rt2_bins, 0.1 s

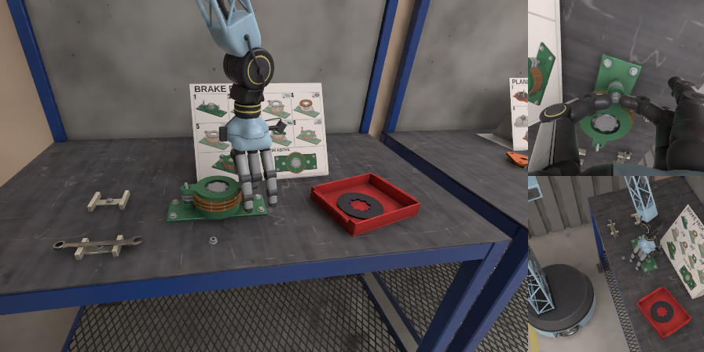R 616 -408 78, 1 1 -100, -99 -17 -1, 9, tips 0 -18 158, 30 95 176, 0 14 160, -30 96 176. Base. Camera -1 -283 447, 84 -24 -49, -25 -97 4

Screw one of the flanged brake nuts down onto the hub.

0 128 128 128 128 127 127 255 128 128 128 128 128 128 128 128 128 128 128 128 128 128 128
